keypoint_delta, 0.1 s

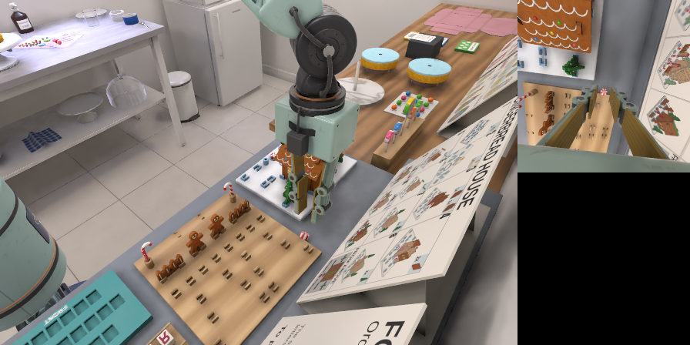R 78 507 442, -1 100 -7, 75 -4 -66, 30. Base. Camera 1494, -4 67 74, 100 6 0

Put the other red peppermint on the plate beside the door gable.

R501522485503498516500502513 B500500500
